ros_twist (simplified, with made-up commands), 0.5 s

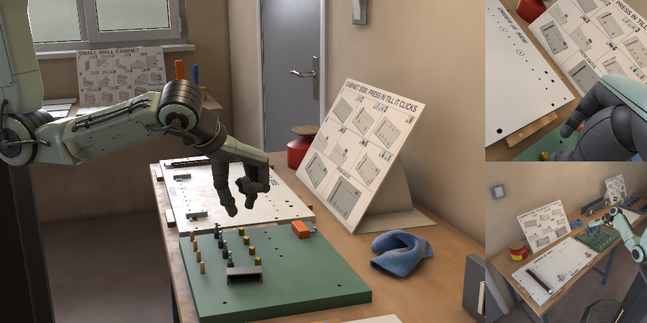R 445 222 67, 1 6 -100, 30 95 6, 10, tips 20 35 149, 21 77 150, 8 52 89, -13 48 79. Base. Camera 1021 -616 457, -54 79 -28, 83 55 -4

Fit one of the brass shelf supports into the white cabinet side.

twist: {linear: {x: -0.002, y: -0.001, z: -0.044}, angular: {x: 0.00, y: -0.01, z: -0.01}}
gripper: {position: 0.010}
thumb: {thumb_x: 0.000, thumb_y: 0.000, thumb_z: 0.000}
index: {index_x: 0.000, index_y: 0.000, index_z: 0.000}
middle: {middle_x: 0.000, middle_y: 0.000, middle_z: 0.000}
ring: {ring_x: 0.000, ring_y: 0.000, ring_z: 0.000}
cmd_vel: {linear: {x: 0.000, y: 0.000}, angular: {z: 0.000}}
